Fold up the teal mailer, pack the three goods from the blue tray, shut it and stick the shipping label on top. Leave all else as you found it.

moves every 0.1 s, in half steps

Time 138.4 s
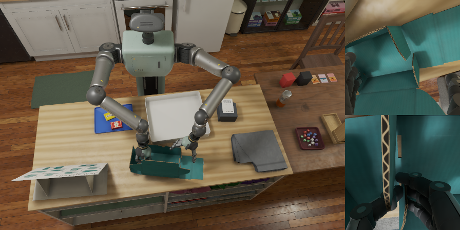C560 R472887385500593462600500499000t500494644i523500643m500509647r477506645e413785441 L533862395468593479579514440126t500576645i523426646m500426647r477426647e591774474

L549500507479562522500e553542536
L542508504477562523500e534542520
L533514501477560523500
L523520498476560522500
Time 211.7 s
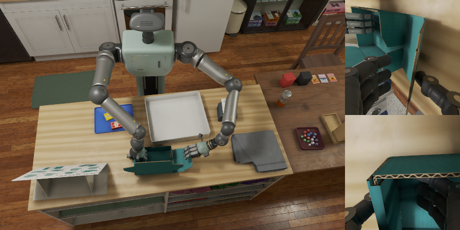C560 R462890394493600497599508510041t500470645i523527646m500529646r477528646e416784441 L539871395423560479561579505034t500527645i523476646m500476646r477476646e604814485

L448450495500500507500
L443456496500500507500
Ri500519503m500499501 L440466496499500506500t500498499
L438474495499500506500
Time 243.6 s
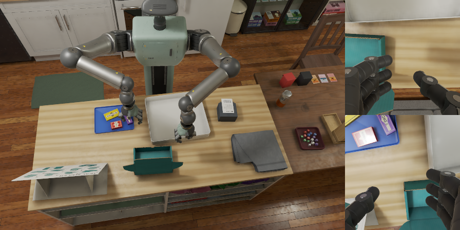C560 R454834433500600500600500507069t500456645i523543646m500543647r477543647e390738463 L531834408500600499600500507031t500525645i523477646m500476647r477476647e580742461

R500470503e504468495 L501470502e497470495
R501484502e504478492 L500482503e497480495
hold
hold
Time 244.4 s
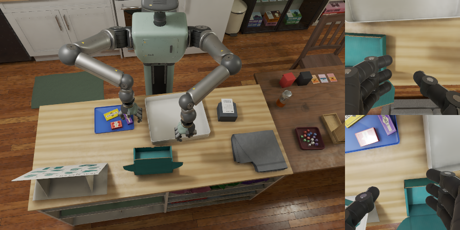C560 R454830434500600500600500506069t500456645i523543646m500543647r477543647e390733462 L531830408500600499600500507031t500525645i523477646m500476647r477476647e580738461

R445562564500548500500
R431576576500558500500
R428578578500560500500e431554534
R431578579500560500500e433554540
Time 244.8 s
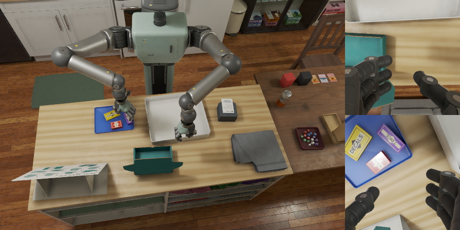C560 R440846449500600500594500466069t500456645i523543646m500543647r477543647e376744468 L531830408500600499600500507031t500525645i523477646m500476647r477476647e580738461

R434576576500560500500e439558546
R432578577500560500500e437570557
R432576577500560500500e433584572
R434574576500558500500e435586585
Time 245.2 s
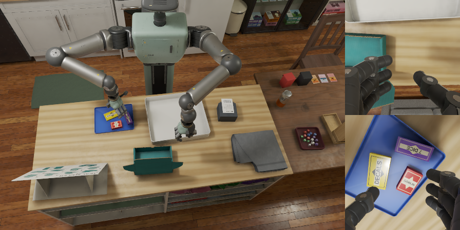C560 R425863465500600500569500428069t500456645i523543646m500543647r477543647e361760482 L531830408500600499600500507031t500525645i523477646m500476647r477476647e580738461

R438570571500554500500e446572593 Le495500496
R461542545500534500500e470538561
R487512516e491510519
R503498500e502502496 Le498498497
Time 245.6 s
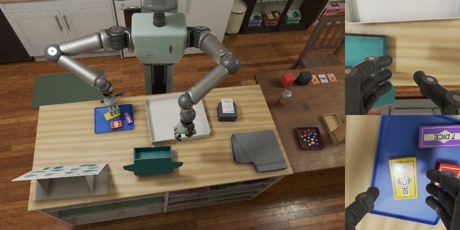C560 R416873475501600500548500412069t500456645i523543646m500543647r477543647e353769496 L530830408500600499600500507031t500525645i523477646m500476647r477476647e579739461

Re504500492
hold
hold
R490526497t500499500i500501500m500501500r500501500e501516504
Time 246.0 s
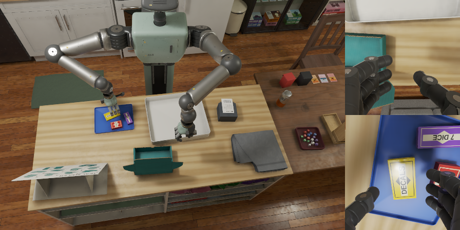C560 R416873475500600500548500412069t500456645i523543646m500543647r477543647e353769495 L531830408500600499600500507031t500525645i523477646m500476647r477476647e579738461

R483552493498498501500e499530506
R484556494e503526498
R490548497500498500500e503516493
R497542500e505522494
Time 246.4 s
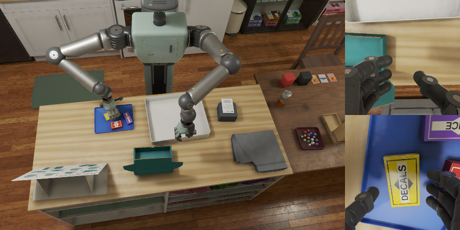C560 R412885473500600500549500413070t500455645i523543646m500543647r477543647e353775496 L531830408500600499600500507031t500525645i523477646m500476647r477476647e579738461

R501536502e504520492
R502520503
R501506502
hold
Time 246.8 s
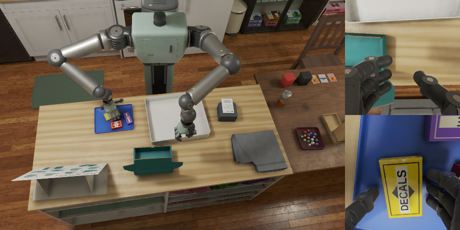C560 R412890473500600500550500413071t500455645i523543646m500543647r477543647e354777495 L531830408500600499600500507031t500525645i523477646m500476647r477476647e579738461

Rt500501500i500498500m500498500r500498500
Rt500505500i500495500m500495500r500495500
hold
Rt500505500i500495500m500495500r500495500
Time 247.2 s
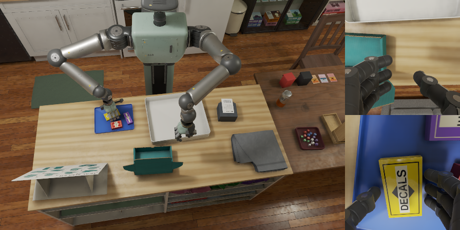C560 R412890473500600500550500413064t500458645i523539646m500540647r477540647e354777495 L531830408500600499600500507031t500525645i523477646m500476647r477476647e579738461

Rt500505500i500495500m500495500r500495500
Rt500505500i500495500m500495500r500495500
Rt500505500i500495500m500495500r500495500
Rt500505500i500495500m500495500r500495500
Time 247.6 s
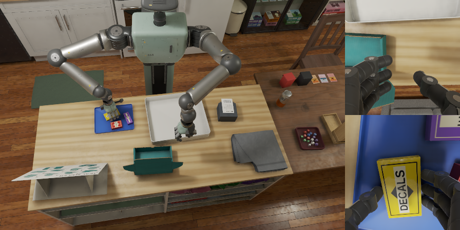C560 R412890473500600500549500413055t500463645i523534647m500535647r477535647e354777495 L531830408500600499600500507031t500525645i523477646m500476647r477476647e579738461

Rt500505500i500495500m500495500r500495500
Rt500500499i500501500m500495500r500495500
Rt500502500i500499500m500499500r500499500
Rt500506499i500498500m500499500r500499500
Rt500511498i500495499m500497499r500497499
hold
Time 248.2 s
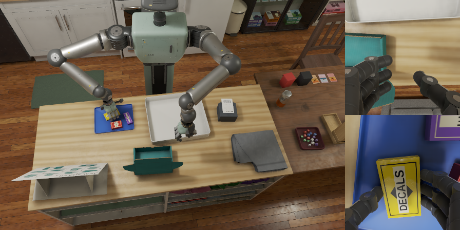C560 R412890473500600500550500413052t500463645i523533647m500533647r477534647e354777495 L531830408500600499600500507031t500525645i523477646m500476647r477476647e579738461

Rt500510498i500495499m500495499r500495499
hold
hold
Rt500509499
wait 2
R502494503
R502474503
R501452502
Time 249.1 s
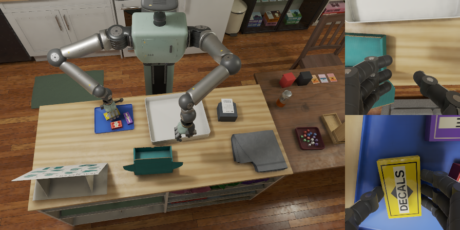C560 R412888474500600500549500413052t500464645i523533647m500533646r477534646e353777496 L531830408500600499600500507031t500525645i523477646m500476647r477476647e579738461

R501442502
R501446502
R501466502
hold
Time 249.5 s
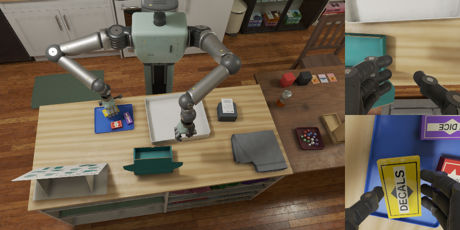C560 R412878473500600500549500413052t500464645i523533647m500533646r477534646e352774499 L531830408500600499600500507031t500525645i523477646m500476647r477476647e579738461

R501498502
hold
R505496494500498500500
R522490455500484500500
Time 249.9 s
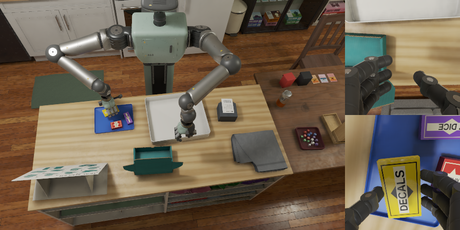C560 R413877473500600500550500413052t500464645i523533647m500533646r477534646e352773499 L531830408500600499600500507031t500525645i523477646m500476647r477476647e579738461

R541482409500468500500e543486406
R549478386498462501500
R552478383498462501500
R551478388500462500500
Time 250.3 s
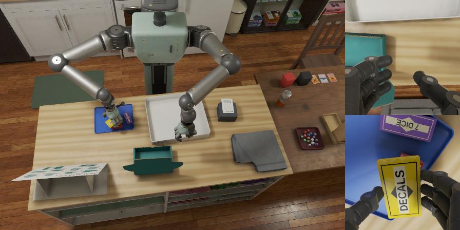C560 R422874450500600500571500429052t500464645i523533647m500533646r477534646e362771479 L531830408500600499600500507031t500525645i523477646m500476647r477476647e579738461

R549478389500462500500
R549478389498462501500e572484422
R551478388497462500500e577480428
R549478386499462498500e579480434
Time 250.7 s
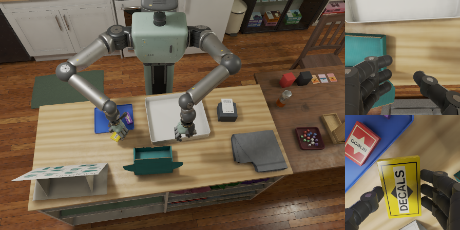C560 R433870425500600500588500452052t500464645i523533647m500533646r477534646e378767462 L531830408500600499600500507031t500525645i523477646m500476647r477476647e580738461

R549478389500462500500
R551478388498462501500
R553480391497462500500
R570482409497466500500
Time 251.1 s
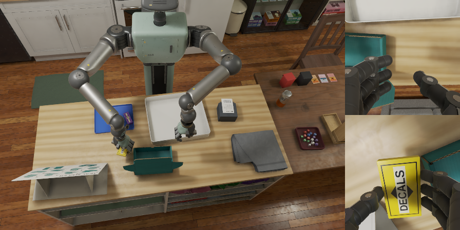C560 R444866400500600501598500480052t500464645i523533647m500533646r477534646e398765450 L531830408500600499600500507031t500525645i523477646m500476647r477476647e580738461

R590486434498470501500
R612492467498476501500
R623498496497484500500e605502479
R623502508497488500500 Le496504498
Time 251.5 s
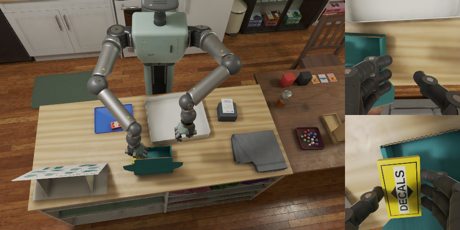C560 R467864391500600500600500498052t500464645i523533647m500533646r477534646e421765443 L531830408500600499600500507031t500525645i523477646m500476647r477476647e580737461

R623502511498488501500
R624504512500488500500
R615498507499488498500e616508508
R572500508
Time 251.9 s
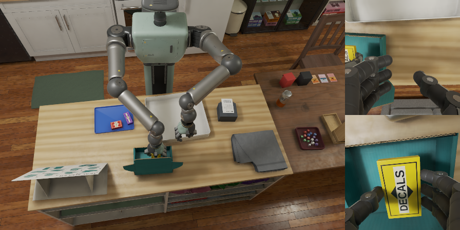C560 R494865392500600500600500507052t500464645i523533647m500533646r477534646e445767443 L531830408500600499600500507031t500525645i523477646m500476647r477476647e580737461

R522498504
hold
R492498503
R494504502
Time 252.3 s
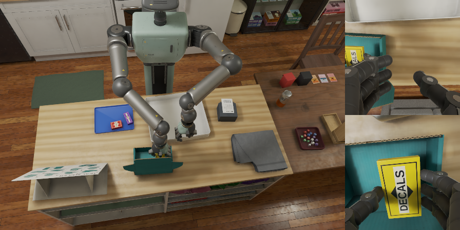C560 R497865392500600500600500508052t500464645i523533647m500533646r477534646e448767443 L531830408500600499600500507031t500525645i523477646m500476647r477476647e580737461

R494542495
R489582488
R491594491
R496586498
